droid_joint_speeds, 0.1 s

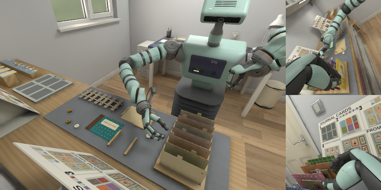R joints 74 58 -62 94 -99 12 -111, 640 -53 930, 0 94 -34, 100 0 2, 27, tips 13 20 104, 18 59 105, 3 59 105. L joints -5 134 47 128 148 -49 12, 383 126 1052, 0 0 -100, -54 84 0, 0, tips 12 -34 104, 18 -42 105, 4 -41 105. Torso joints 152. Base. Camera 979 37 1345, -72 -38 -58, -48 88 2

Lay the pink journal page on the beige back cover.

[-0.03, -0.21, 0.06, -0.04, -0.78, 0.08, 0.64, 0.73, 0.000, 0.045, 0.002, 0.001, -0.051, 0.003, 0.000, -0.041, -0.001, -0.01, 0.00, 0.00, 0.00, 0.00, 0.00, -0.01, 1.00, 0.000, 0.000, 0.000, 0.000, 0.000, 0.000, 0.000, 0.000, 0.000, 0.000, 0.000, 0.000, 0.00]
